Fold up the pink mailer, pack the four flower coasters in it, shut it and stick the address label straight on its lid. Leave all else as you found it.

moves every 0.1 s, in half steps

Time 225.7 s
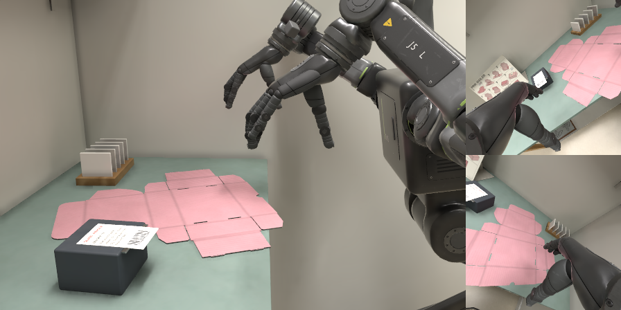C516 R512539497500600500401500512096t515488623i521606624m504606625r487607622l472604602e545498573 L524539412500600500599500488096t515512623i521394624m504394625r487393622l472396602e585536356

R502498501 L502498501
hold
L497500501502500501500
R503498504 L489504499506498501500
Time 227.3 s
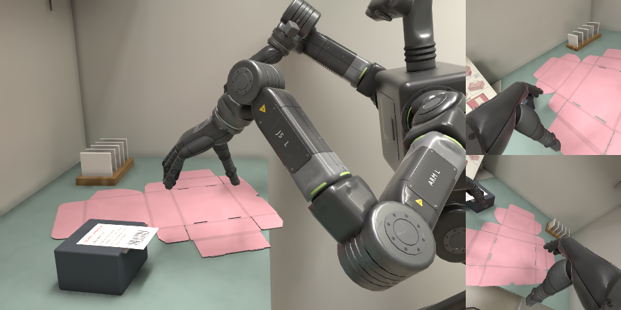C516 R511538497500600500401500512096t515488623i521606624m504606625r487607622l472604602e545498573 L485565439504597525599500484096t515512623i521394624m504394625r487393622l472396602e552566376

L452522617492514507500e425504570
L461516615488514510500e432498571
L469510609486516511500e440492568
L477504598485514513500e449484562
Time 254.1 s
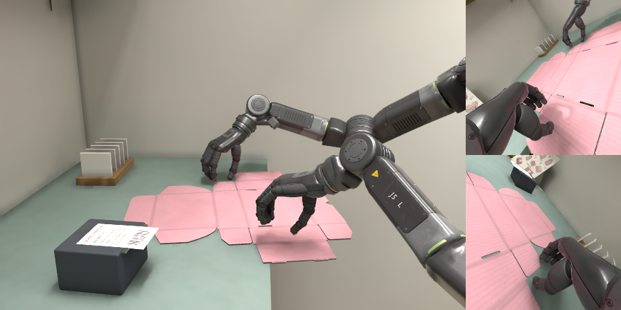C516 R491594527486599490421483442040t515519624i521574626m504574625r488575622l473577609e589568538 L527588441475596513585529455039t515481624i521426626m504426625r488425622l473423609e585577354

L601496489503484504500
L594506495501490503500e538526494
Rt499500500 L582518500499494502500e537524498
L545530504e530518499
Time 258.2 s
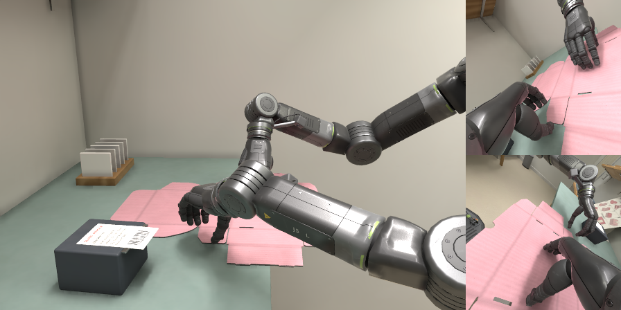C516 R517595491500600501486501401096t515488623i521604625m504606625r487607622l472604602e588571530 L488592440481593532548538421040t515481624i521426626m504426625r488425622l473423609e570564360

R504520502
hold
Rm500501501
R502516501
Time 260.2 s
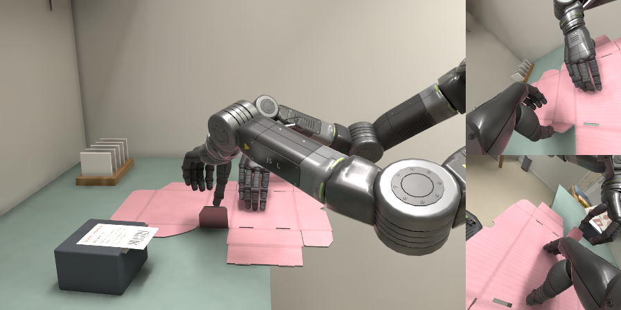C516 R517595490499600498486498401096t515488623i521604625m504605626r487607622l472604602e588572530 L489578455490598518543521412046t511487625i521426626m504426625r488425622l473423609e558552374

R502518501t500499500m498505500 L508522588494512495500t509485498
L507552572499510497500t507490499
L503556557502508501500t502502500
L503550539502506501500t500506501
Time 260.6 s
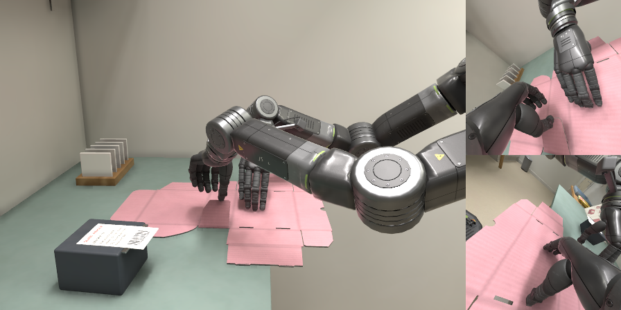C516 R517595491499600498486498401096t515488623i521604625m504607625r487607622l472604602e588572530 L490586472494599516536517408030t520471623i521426626m504426625r488425622l473423609e556552388

L504540529502504501500t498506501
L502522514t498507501
L502502501500502500500t497507501
L501472480496508500500t497506501
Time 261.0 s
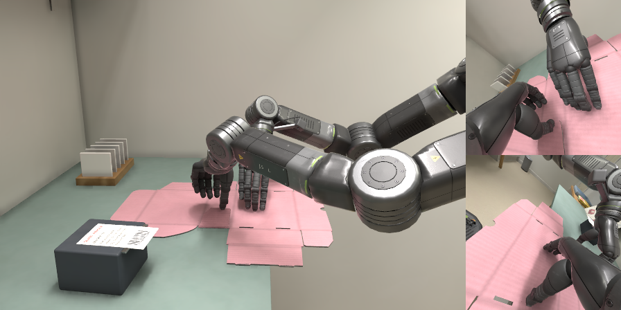C516 R517595491499600498486498401096t515488623i521604625m504607625r487607622l472604602e588572530 L491590475495599516534517407038t518479624i521426626m504426625r488425622l473423609e557554393

Rm498502501 L499446462494512499500t497505501
L498434450t497503501
L503438448t499500500e493472454
L520454459503494499500
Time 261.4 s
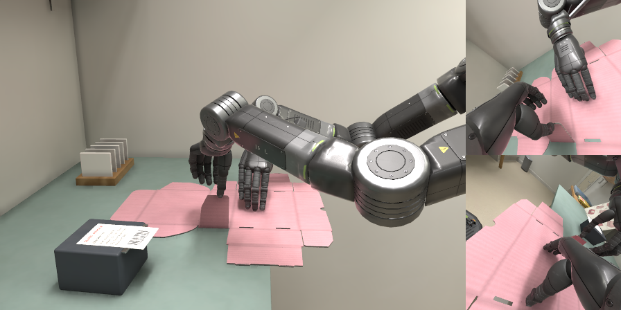C516 R517595491499600498486498401096t515487623i521604625m504607625r487607622l472604602e588572530 L491577464495599514530515406041t515482625i521426626m504426625r488425622l473423609e555548386

Rt500501500 L545472473504488500500
L571494483505482503500
Rm497502500 L588506492509478504500
Rt499501500 L596510496510478503500
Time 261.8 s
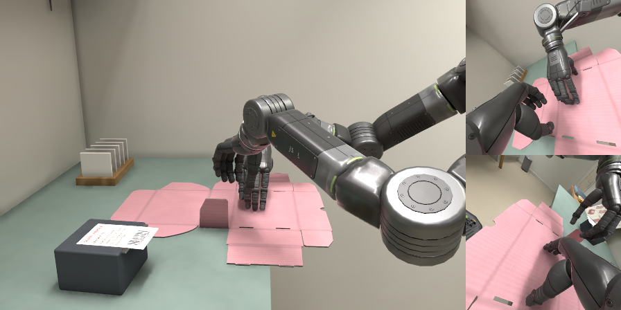C516 R517596491499600498486498401096t515487623i521604625m504607625r487607622l472604602e588572530 L507576462490598518543520412040t515481624i521426626m504426625r488425622l473423609e560553370

L598512499510478503500
L595516502511478505500
L596522505513480506500
Rm498502501 L598524506513480509500
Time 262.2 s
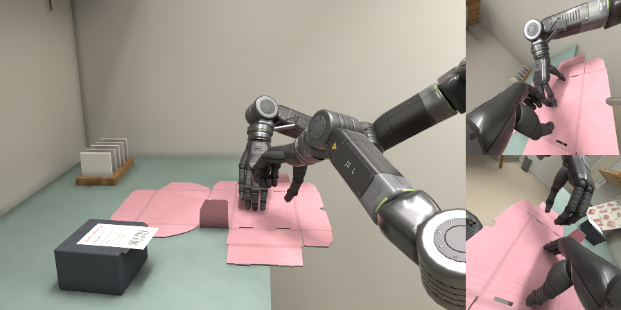C516 R517596491499600498486498401096t515487622i521604625m504607625r487607622l472604602e588572530 L528580463482595524555530422040t515481624i521426626m504426625r488425622l473423609e569563361

Rt500502500 L594524504512480508500
L594526504512480508500
L591528505513480511500
Rt501502500 L581542502514482512500
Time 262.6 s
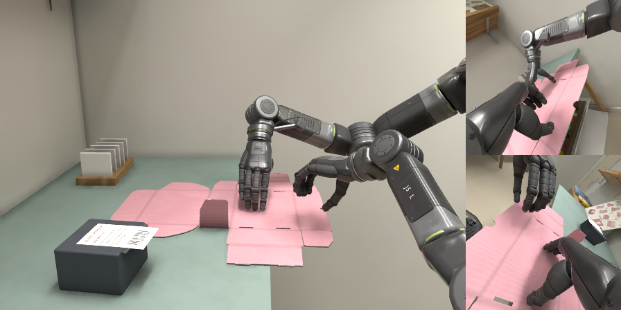C516 R517596491499600498486498401096t515489622i521604625m504607625r487607622l472604602e588572530 L546585464472592529563540433040t515481624i521426626m504426625r488425622l473423609e582578360

Rt501503501m498502502 L563554498514486513500
Rt501503501 L537538498509492509500
L510514498
L498502499
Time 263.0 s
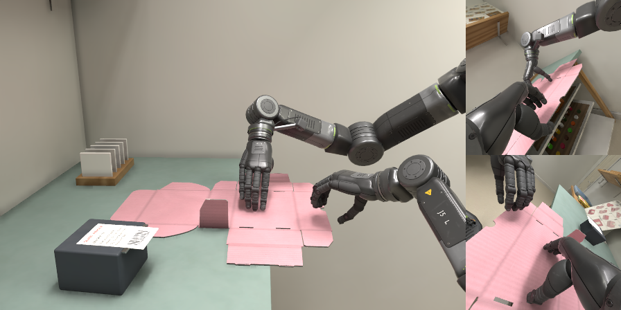C516 R517595491499600498486498401096t516491623i521604625m503606626r487607622l472604602e588572530 L555592464464587533565549441040t515481624i521426626m504426625r488425622l473423609e596587359

Rt500498500
hold
Rt500497499
Rm499503500 L496500498
Rt500499499 L494500499
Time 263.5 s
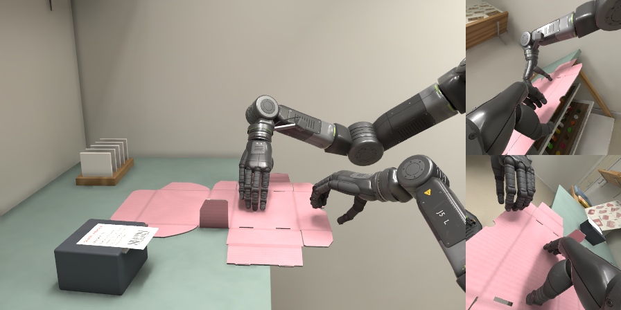C516 R517595491499600498486498401096t516489623i521604625m504606626r487607622l472604602e588572530 L554592464465588533565548441040t515481624i521426626m504426625r488425622l473423609e596587359

Rt499499500 Le493496496
L498500499
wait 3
Rt500499500
hold
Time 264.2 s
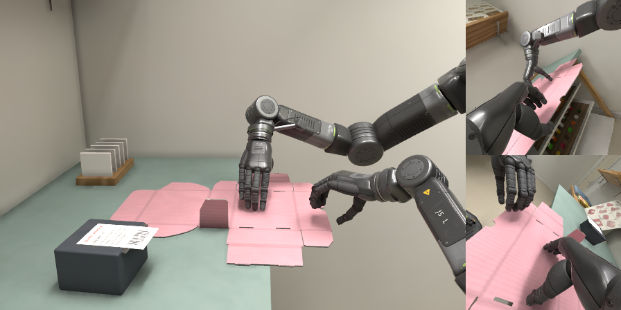C516 R517595491499600498486498401096t515488623i521604625m504606625r487607622l472604602e588572530 L554592464465588533564548441040t515481624i521426626m504426625r488425622l473423609e595587358

hold
hold
Rt501500500
Rm499502500
Rt501501500
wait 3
Rt501502500m499502501
hold
Rt501503500
Rt500503500
Rt500503501
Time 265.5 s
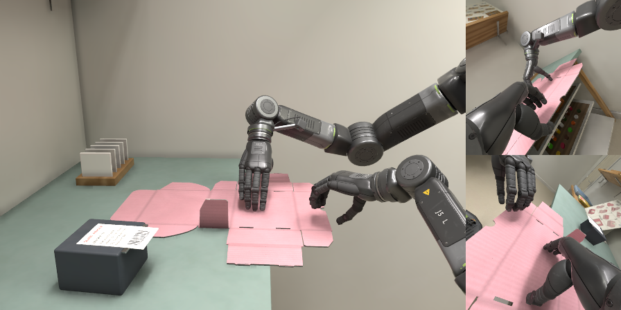C516 R517596491499600498486498401096t516490622i521604625m504607625r487607622l472604602e588572530 L554592464465588533564548441040t515481624i521426626m504426625r488425622l473423609e595587358

hold
hold
L493512496501500503500
L486530493505502504500
Rt499501500m499501502 L474530494505502504500
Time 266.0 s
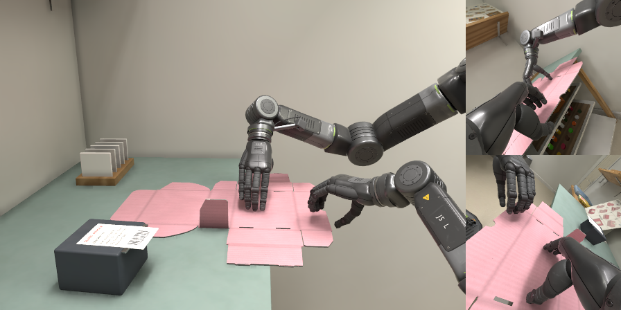C516 R517595491499600498486498401096t516491623i521604625m504607625r487607622l472604602e588572530 L553595463463587534563550441040t515481624i521426626m504426625r488425622l473423609e597587356

L463512498
L466488501499496497500
Rm499502501 L477470502495490493500
L481458502492484489500
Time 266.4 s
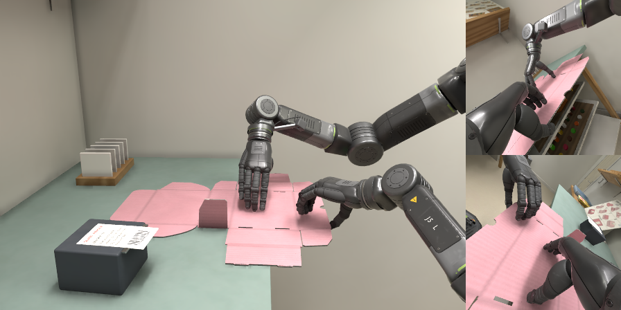C516 R517595491498600498486498401096t515492623i521604625m503607626r487607622l472604602e588572530 L546595463463587532566549443044t516485625i521426626m504426625r488425622l473423609e593586358

L481456502489478486500t498495500e452496557
L476456504486474482500t498493500e444492568
Rm500499500 L467456504485474481500t498491499
Rm501499500 L459458502487474480500t499489499
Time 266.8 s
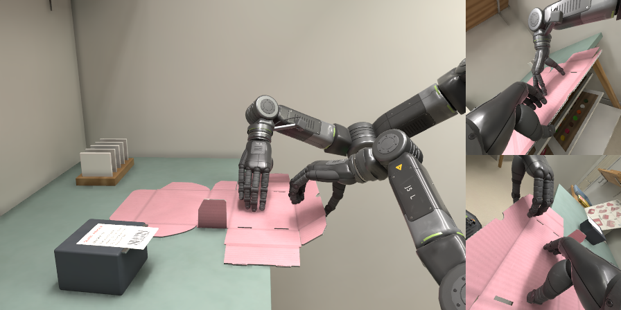C516 R517595491499600498486498401096t515492623i521604625m503608625r487607622l472604602e588572530 L542587463470594518580535452046t515487625i521426626m504426625r488425622l473423609e583584371

L450464502488474479500t500488499
Rt500501500m501498501 L443474503491474482500t500489499
L435484501492472485500t500489499
Rm501497502 L431500500494476490500t500489498
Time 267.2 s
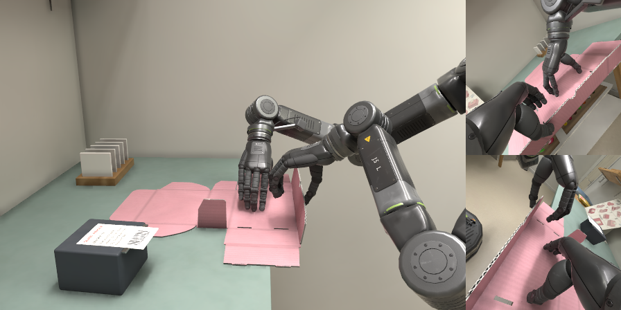C516 R517596491499600499486499401096t515492623i521604625m503608625r487607622l472604602e588572530 L530582462481598507592520467042t514483625i521426626m504426625r488425622l473423609e574580384

L430514501498484495500t501489498
Rm502496502 L444524501501492498500
Rt501500500 L460526500499496502500t501490498
Rm502495502 L471530499499498502500
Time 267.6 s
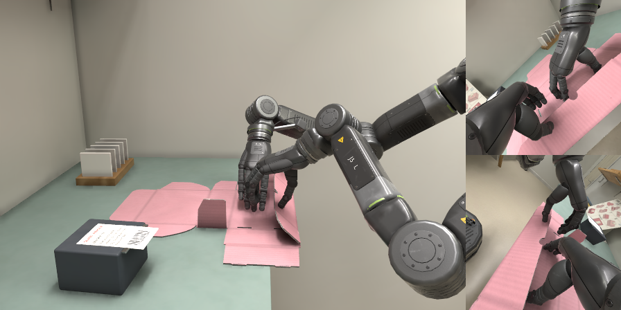C516 R517595491499600499486498401096t515492623i521604625m503608625r487607622l472604602e588572530 L519586463484599505595517474041t515482624i521426626m504426625r488425622l473423609e573578387

L476538499t500490499i500499500m500499500e504504491
Rm503494502 L491526496499498502500t501492499i500496500m500496500r500496500l500496500
L511500492499494502500t501488499i500498500m500498500r500499500l500499500
Rm504493502 L533480492501490503500t501496500i500494500m500494500r500494500l500495500
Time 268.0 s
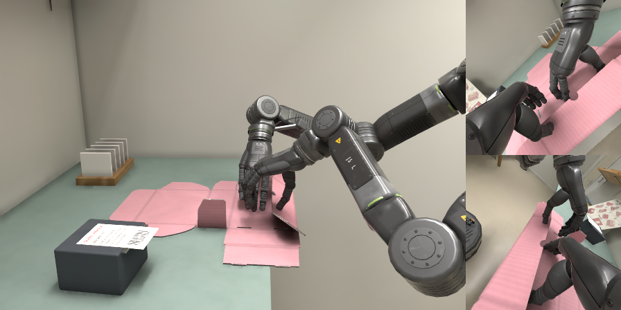C516 R517595491498600498485498401096t516491623i521604625m503608625r487607622l472604602e588572530 L518587463484599504596516475043t515482624i521424626m504424625r488423622l473421609e572578387

L550466493500488500500t500503501i500492500m500492500r500492500l500494500e499498506
Rt498501501m502493502 L564460491499486497500t500507501e481476502
L572454489500482496500t500509501r500496500l500495500e465458498
Rt497501500 L571464468504484495500t500507500l500498500e470462474
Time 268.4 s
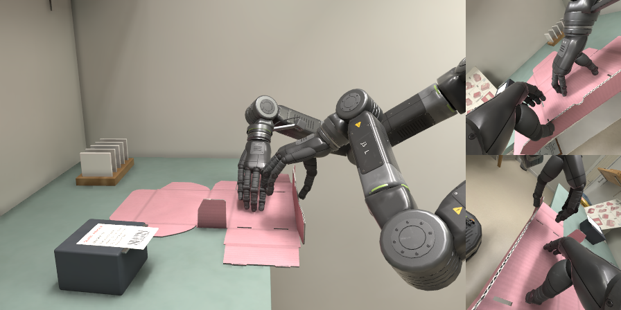C516 R517595490499600498485498401096t517491623i521604625m504608625r487607622l472604602e588572530 L531578461485599503598515487054t515485625i521416626m504416625r488415622l473414609e569574388

Rm502493502 L564482438509492495500t500506500e499490439
Rt497501500 L559494416513496497500e525516417
R506516501t497502500m501492502 L558496408514496498500e541524411
Rm501492502 L557504412512496493500e547520414
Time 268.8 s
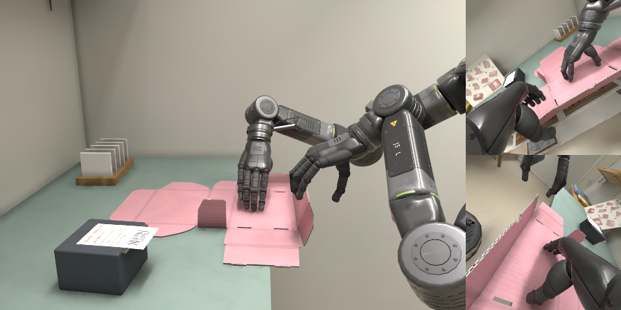C516 R517595490499600498485498401096t516491623i521604625m504607625r487607622l472604602e588572530 L544576446486598511599515493060t515491625i521416626m504415625r488415622l473413609e572575372

L554516417506498483500e549514419
Rm502492502 L540516442502498483500
Rt499501500 L519508474500500491500
R505516503506498496500m502492502
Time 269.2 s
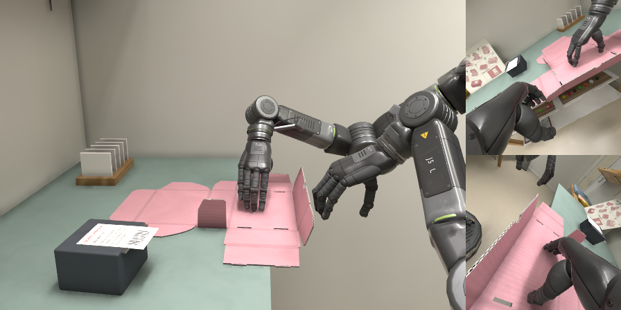C516 R517595490499600498485498401096t514491623i521604625m504607625r487607622l472604602e588572530 L553578433495599515600506495060t515491625i521416626m504415625r488415622l473413609e580577360

hold
hold
Rm502491502 L500498500
Rt500501500
L502498501
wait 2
Rt501501501m502491503
hold
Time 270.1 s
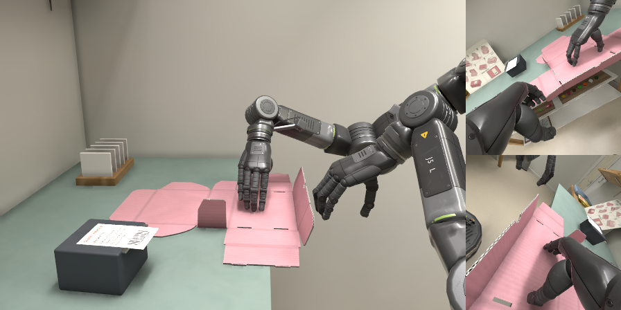C516 R517595490498600498486498401096t515491622i521604625m504607625r487607622l472604602e588572530 L553578433495599514600506495060t515491625i521416626m504415625r488415622l473413609e580577360

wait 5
Rt501500500
Rm502492502
hold
Rm502492501
hold
L499508502
